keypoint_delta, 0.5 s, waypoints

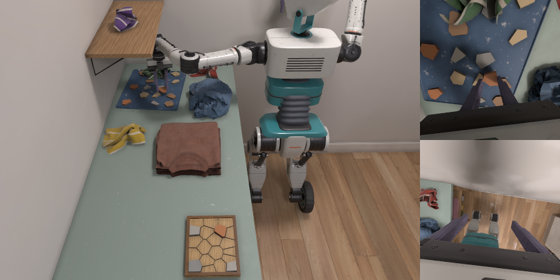R 456 686 1814, 0 100 0, 100 0 2, 128. L -260 1016 1555, 3 98 -18, 97 1 23, 42. Base. Camera 1060, 0 67 74, 100 0 0

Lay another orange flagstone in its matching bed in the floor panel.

R500500500 L547489486486500554548502496 B500500500
